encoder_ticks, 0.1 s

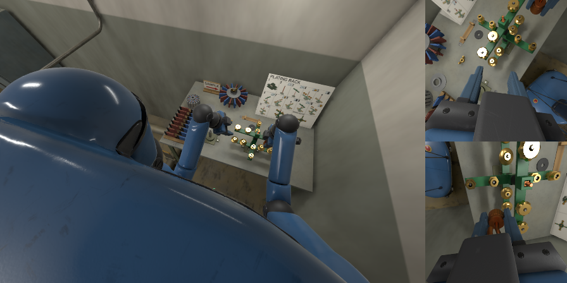R joints -26 22 99 0 -111 -85, 530 3 1096, 16 8 -98, 92 36 18, 29. L joints 9 -4 138 22 -102 -54, 461 193 1155, 52 -29 -81, -75 -60 -27, 48. Torso joints 844. Base. Camera 86 37 1751, 39 27 -88, 56 -83 0
1753,2293,3180,2046,789,1077,29,2151,2002,3613,2300,882,1431,48,844,0,0,2048

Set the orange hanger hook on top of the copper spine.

1751,2289,3192,2046,783,1078,19,2151,1996,3622,2301,881,1432,48,844,1,0,2048
